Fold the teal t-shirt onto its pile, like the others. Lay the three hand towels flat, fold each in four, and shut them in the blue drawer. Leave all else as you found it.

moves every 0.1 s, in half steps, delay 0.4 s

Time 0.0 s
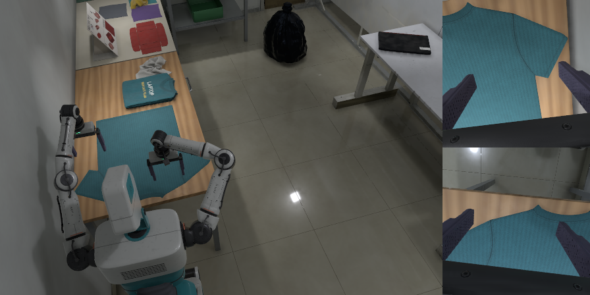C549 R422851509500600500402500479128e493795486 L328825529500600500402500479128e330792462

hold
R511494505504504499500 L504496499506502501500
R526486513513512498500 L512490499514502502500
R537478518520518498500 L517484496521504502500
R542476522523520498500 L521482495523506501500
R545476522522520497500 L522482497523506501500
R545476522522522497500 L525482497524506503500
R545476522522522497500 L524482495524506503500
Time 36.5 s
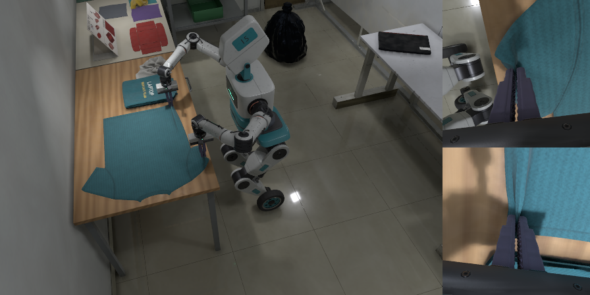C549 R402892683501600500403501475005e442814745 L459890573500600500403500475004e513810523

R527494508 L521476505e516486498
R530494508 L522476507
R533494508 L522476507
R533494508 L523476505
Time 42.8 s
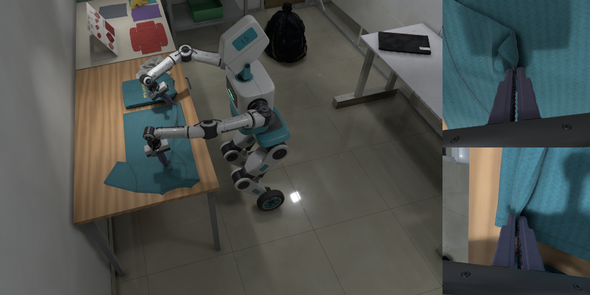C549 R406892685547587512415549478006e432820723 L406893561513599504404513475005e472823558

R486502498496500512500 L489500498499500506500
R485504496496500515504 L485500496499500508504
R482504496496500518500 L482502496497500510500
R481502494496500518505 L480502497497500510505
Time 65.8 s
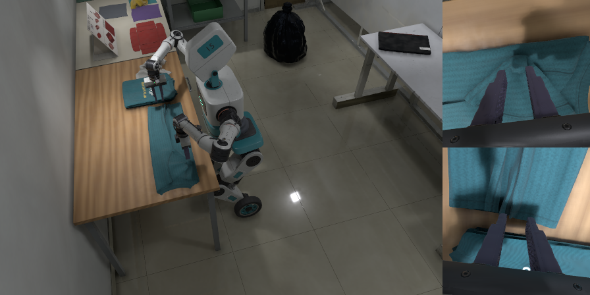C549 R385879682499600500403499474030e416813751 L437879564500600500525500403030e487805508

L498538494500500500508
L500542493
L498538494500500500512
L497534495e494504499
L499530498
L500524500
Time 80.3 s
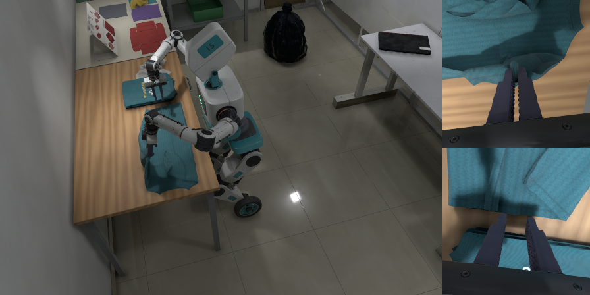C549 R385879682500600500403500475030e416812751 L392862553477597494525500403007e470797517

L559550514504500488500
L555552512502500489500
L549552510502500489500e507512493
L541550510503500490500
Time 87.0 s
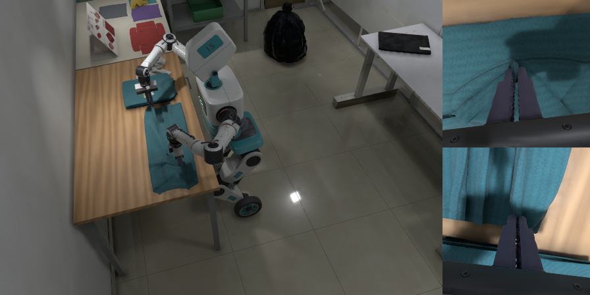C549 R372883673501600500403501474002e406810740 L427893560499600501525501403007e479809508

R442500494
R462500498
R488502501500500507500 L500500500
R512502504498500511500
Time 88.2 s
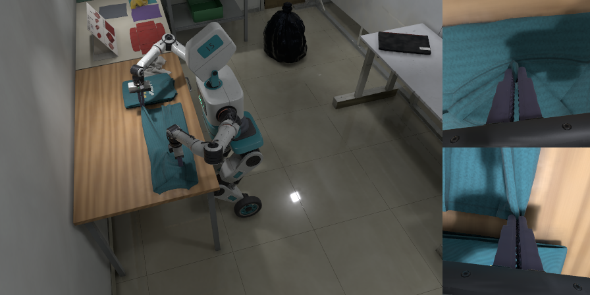C549 R361884675488599497404488474002e408811742 L427893560499600501525501403007e479809508

R523530505499500508500
R520530503499500508500
R513520501
R504506499498500501500
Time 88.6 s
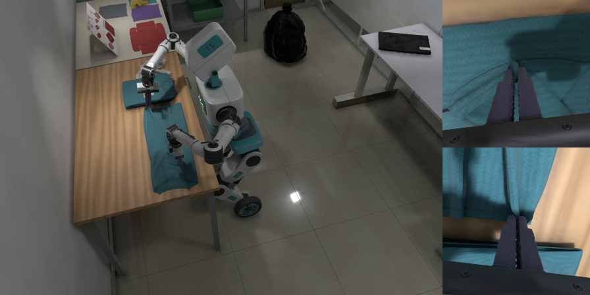C549 R367887676481598495405481475002e411814748 L427893560499600501525501403007e479809508

hold
R500500500
hold
R500500500500500500510 L500500500499500498506
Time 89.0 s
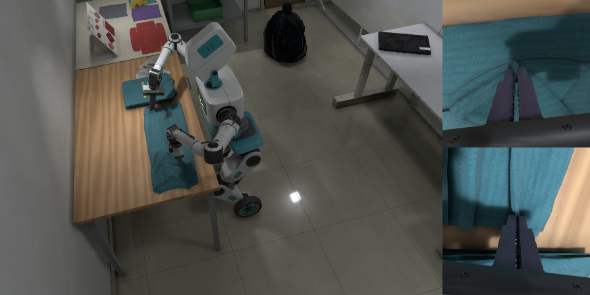C549 R371893677476597494407475475002e414818751 L427893560499600501525501403007e479809508

R500500500502500499506
R501498502502500496511 L500498500500500500510
L500496500500500500500
R500494500500500497510 L500496500500500500508
R500494500501500494500 L500496500499500498500
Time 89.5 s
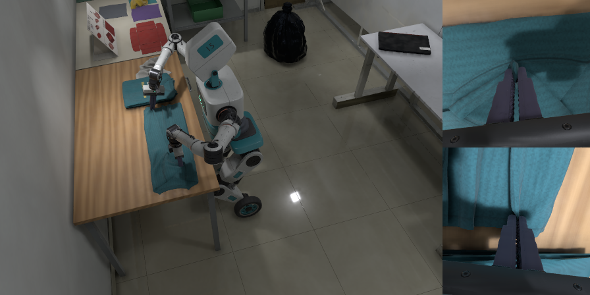C549 R371893677476597493406475475002e414818751 L427893560500600500525500403007e478809508

R500492500501500494518 L502492499499500498503
R500490500503500493500 L500488500
R500484500503502493505 L500484500
R500480500503500490500e495482489 L500480500
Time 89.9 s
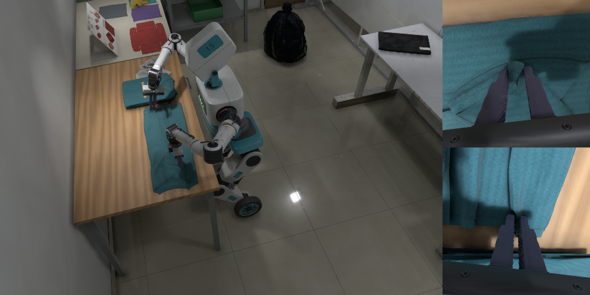C549 R371892677479598494406478475010e413817750 L427892560500600500525500403025e478809508

R500482500 L500482500
R500490500500500497500
L500498500500500500503
hold
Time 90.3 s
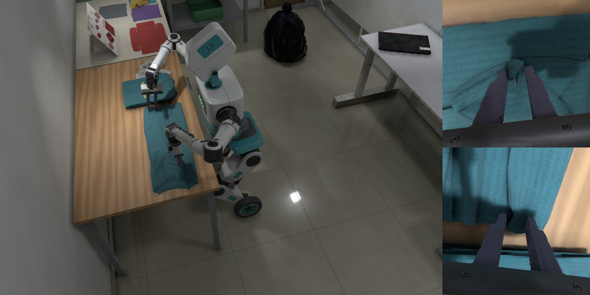C549 R372890677484599496405483475030e412814748 L427889560500600500525500403028e479808509

hold
hold
hold
hold
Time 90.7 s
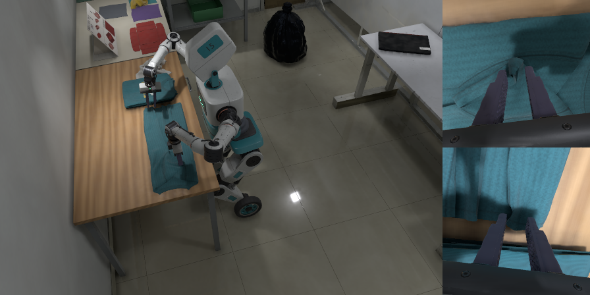C549 R371888677486599496404486475030e412814748 L427888560500600500525500403028e479807509

hold
R500496500 L500496500e501490502
R500484500e499482498 L500486500e501478502
R500468500e499468498 L500470500e500466500
R502456499e500458500 L500456500e502458499
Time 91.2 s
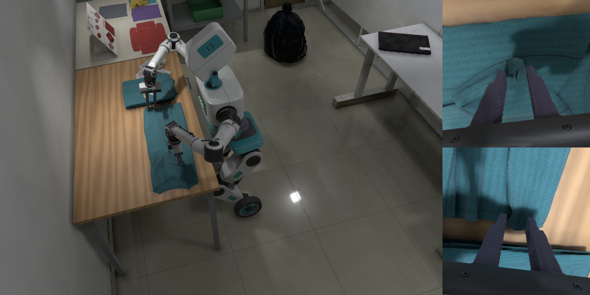C549 R371888677486599496404486475030e412814748 L427888560500600500525500403031e479807509

R500448500e500454500 L500446500e503454500
R500448500e500454500 L500446500e503454500
R500454500e500456500 L500454500e502456499
R500460500e499456498 L500460500e500458500
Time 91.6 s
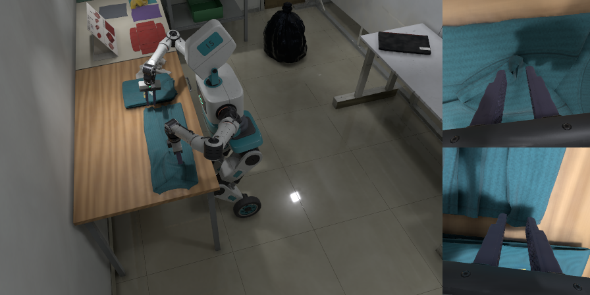C549 R371882677486599496404486475030e412810748 L427883560500600500525500403031e479803509

R500462500e499458498 L500460500e500458500
R500464500e499460498 L500464500e500460500
R500476500e497468500 L500476500e497466500
hold
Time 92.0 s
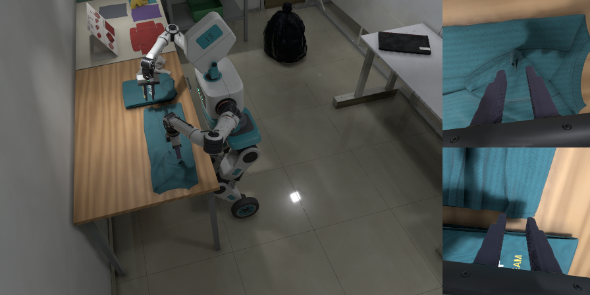C549 R372872677486599496404486475030e412800748 L427872560500600500525500403031e480793509

hold
hold
R500496500
hold
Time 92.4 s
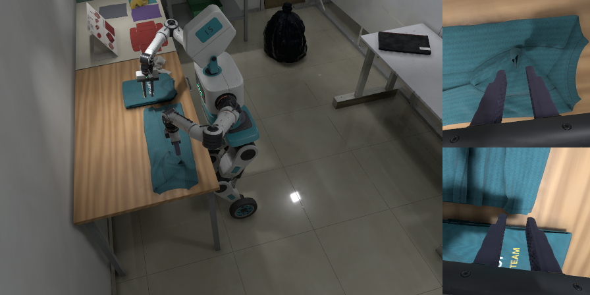C549 R372865677486599496404486475030e412791748 L427865560500600500525500403031e480784509

R500496500 L500496500
R500488500e499486498 L500488500e500488500
R500472500e499470498 L500472500e500472500
R500458500e500460500 L500458500e500460500
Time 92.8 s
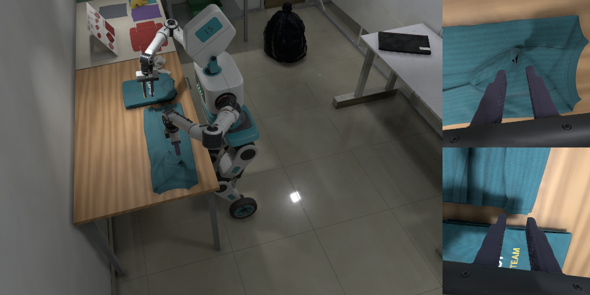C549 R372865677486599496404486475030e412791748 L427865560500600500525500403031e479784509

R500450500e500456500 L500448500e503456500
R500450500e500456500 L500450500e503456500
R500454500e500456500 L500454500e501458502
R500462500e499460498 L500462500e500460500
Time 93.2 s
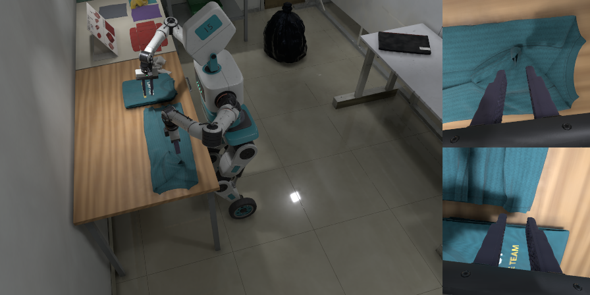C549 R372859677486599496404486475030e412786748 L427859560500600500525500403031e480779509

R500464500e499462498 L498464501e500460500
R500470500e497464500 L500470500e497464500
R500484500e497474500 L500484500e497476500
hold
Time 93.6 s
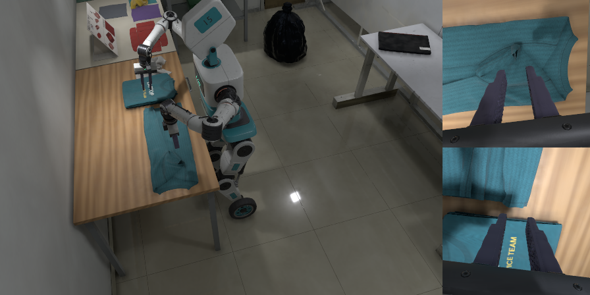C549 R372850677486599496404486475030e412778748 L427850560500600500525500403031e480772509

hold
hold
hold
hold
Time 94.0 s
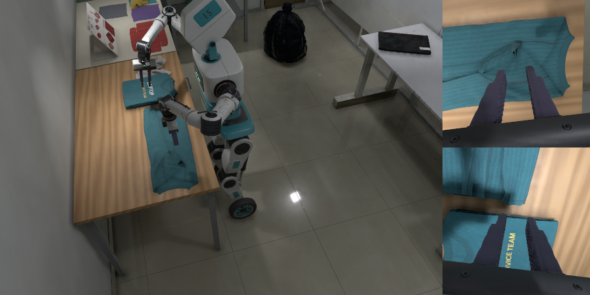C549 R372845677486599496404486475030e412771748 L427845560500600500525500403031e479764509

B498500494
B495500480
L501498502 B493500464
R502500503 B490500451
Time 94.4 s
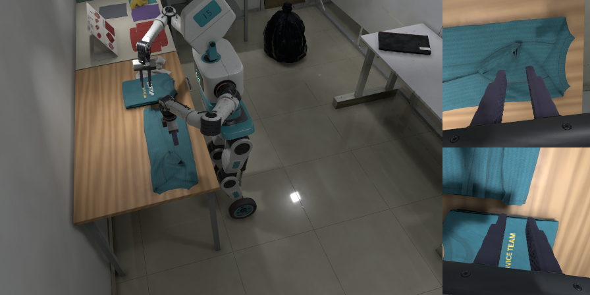C549 R372845677486599496404486475030e412771748 L427845560500600500525500403031e479764509

R501500504 L500500503 B488501441
L500500503 B486501434
B486501431
B487501433
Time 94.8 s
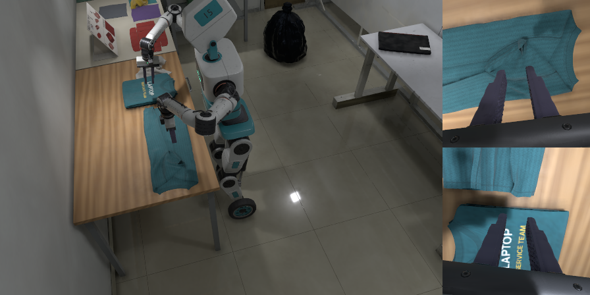C549 R379845690486599498402486484030e425771756 L422845568501600500516500401031e469764512

B488501439
L499500498 B489500449
B492500462
R499500498 B496500477
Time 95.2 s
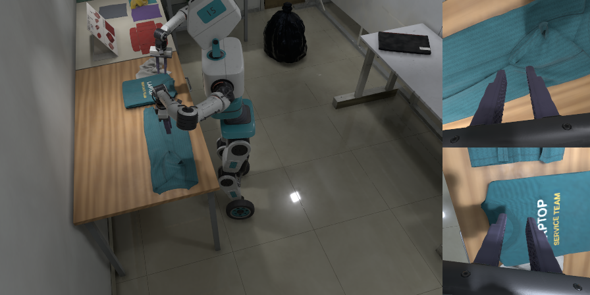C549 R395845711486599500401486502030e449771766 L415845584500600499498499400031e454764518

L499500498
L499500496
R499500498 L500500497
hold
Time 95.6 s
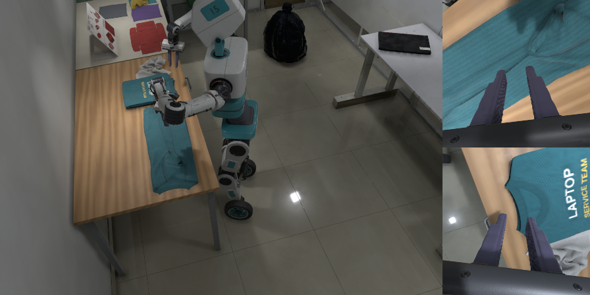C549 R410845725486599502402486516030e474771773 L412845596500600499484499401031e440764527

hold
R461508479499508498500 L508510521500494500500
R423514457498518497503 L516518540500488500503
R407518448499520496500 L516524547500486500500
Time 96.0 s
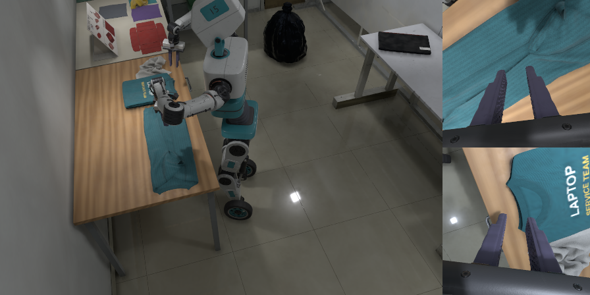C549 R410845725486599502402486516030e476771773 L412845596500600500483500401031e439764527

R411518450498520497500 L515524548500486500500
R416518451496522498500 L517522552502486499500
R419518455498522497505e425502433 L515522553503486500500e469488549
R422518455498520497500e433506430 L513524552501486502500
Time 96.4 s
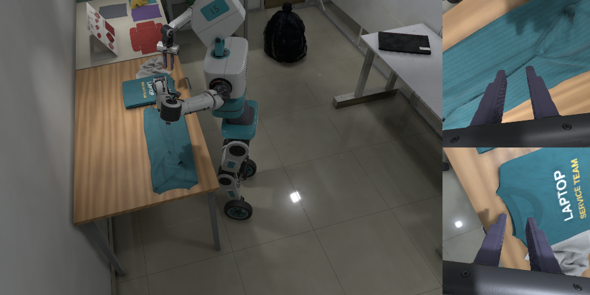C549 R399847719488599503404488525030e466769768 L414848602500600499489499401031e436763531

R427520456499520498500 L511524551500488500500
R436522457497520500500 L511522554502488499500
R441522458496520498500 L509522555502486499504
R446522462498520497500 L508524556503486500500
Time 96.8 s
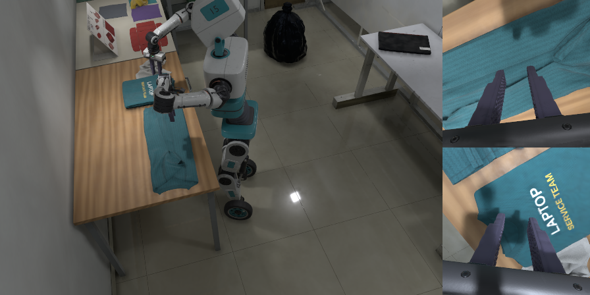C549 R381851709493600503409492540035e447769753 L418853613500600499500499400034e428760542

R453524462499522498503 L505524555501486502505
R463524465499522498500 L505526555500486500500e477504565
R472524468498520497505 L503526557502486499506e482506564
R482524471498520497500 L501526556503488500500
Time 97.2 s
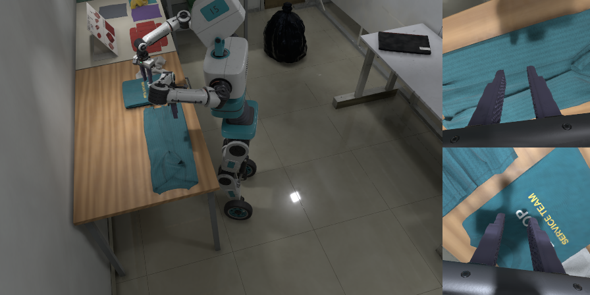C549 R368856700496600502416496553035e435774738 L420858625500600499510499401034e420760555

R489524471499520498500 L498524556501488502500
R498526472498520501500 L499524557
R501528474498522501500 L498526560
R503528476500522500500 L497526561
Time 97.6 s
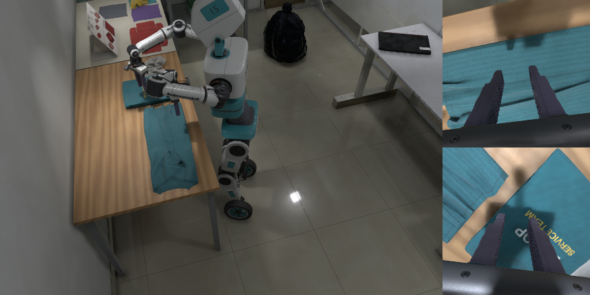C549 R360862692500600501425499566040e428780725 L421864637500600499521499402040e415761570

R504528478500522500500 L495526562
R504530478500522500500 L495528562e498522560
R502532479500524500500 L494528563
R503532476500524500500 L492528565
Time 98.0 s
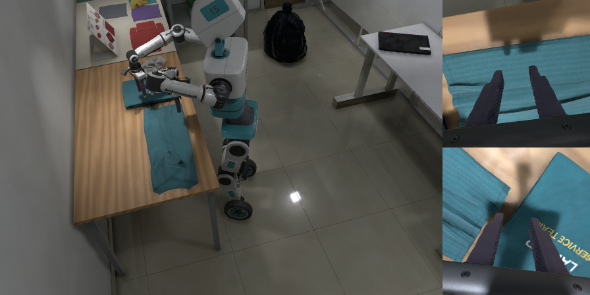C549 R360867686500600500437500578040e426784719 L420870650500600499525499403040e412766583

R503532476501522502500 L490528566
R504534478501522502500 L490528569
R505534477500522500500 L490528569
R504534478498522501500 L487530568
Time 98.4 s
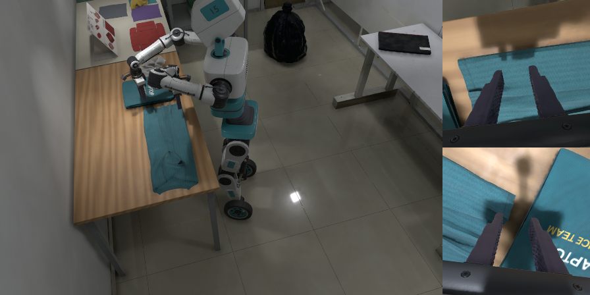C549 R361874681501600500452500588040e425788715 L419876664500600499524499403040e411772597

R505534479498522501500 L486528564
R504520488 L492516540
R500506497500504500500
R500500500 L500500500
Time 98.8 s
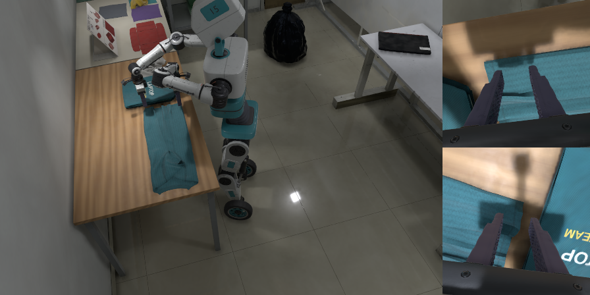C549 R362881676500600500468500595040e424792711 L417882679500600499524499403040e413781610

hold
hold
hold
R499498498 L497500500
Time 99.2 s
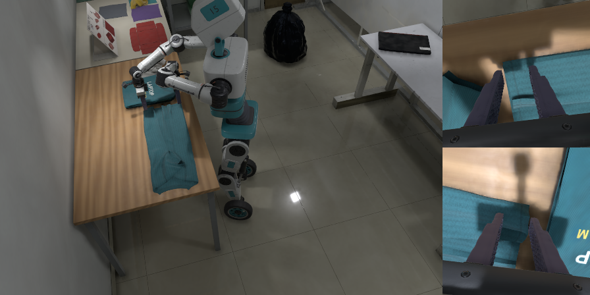C549 R362885674500600500475500597040e424794709 L415885686500600499524499403040e416787618

R497498500
hold
hold
hold
R498520494 L499518496500498500500
